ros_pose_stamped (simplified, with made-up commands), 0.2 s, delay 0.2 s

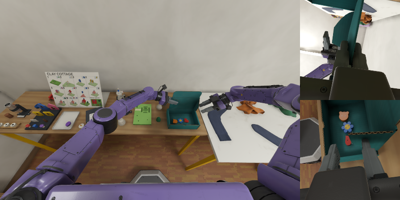R 520 -361 963, 2 70 -71, 100 -2 0, 40. L 582 -193 958, -9 -94 -34, 100 -10 0, 9. Base. Head -1 50. Camera 128 -1 1520, 65 -1 -76, -1 -100 0
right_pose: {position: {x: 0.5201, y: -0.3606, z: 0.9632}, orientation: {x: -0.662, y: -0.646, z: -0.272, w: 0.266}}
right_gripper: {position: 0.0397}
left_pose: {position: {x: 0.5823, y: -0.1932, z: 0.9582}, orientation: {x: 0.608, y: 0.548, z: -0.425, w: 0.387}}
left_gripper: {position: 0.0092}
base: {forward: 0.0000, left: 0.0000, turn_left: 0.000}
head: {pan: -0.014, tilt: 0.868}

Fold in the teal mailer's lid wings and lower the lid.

right_pose: {position: {x: 0.5021, y: -0.3598, z: 0.9532}, orientation: {x: -0.660, y: -0.647, z: -0.272, w: 0.267}}
left_pose: {position: {x: 0.5616, y: -0.1946, z: 0.9548}, orientation: {x: 0.652, y: 0.499, z: -0.350, w: 0.451}}
left_gripper: {position: 0.0001}
base: {forward: -0.0001, left: 0.0000, turn_left: 0.000}
